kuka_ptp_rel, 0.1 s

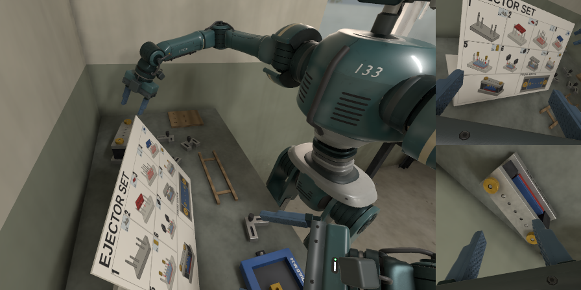R joints 94 78 -101 96 -107 63 157, 504 -487 1038, 40 -14 -91, -63 67 -39, 60. L joints 1 41 6 127 -97 63 -13, 429 189 1094, 52 -75 -40, -71 -64 28, 110. Torso joints 489. Base. Camera 592 310 1424, -41 -70 -58, -89 46 7

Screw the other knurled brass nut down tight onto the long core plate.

END
